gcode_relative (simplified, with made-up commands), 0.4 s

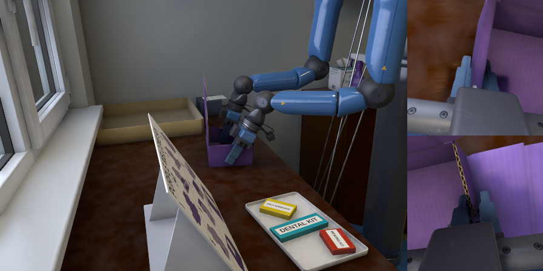R 505 -117 20, 37 -1 -93, -2 -100 0, 16. L 502 104 26, 53 0 -85, 1 -100 0, 14. Base. Camera 596 1161 503, -1 -94 -34, -100 3 -5

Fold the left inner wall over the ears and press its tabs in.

T2 G91 G1 X1.0 Y-0.6 Z3.1 A0.0 B0.0 C0.0 S9.9
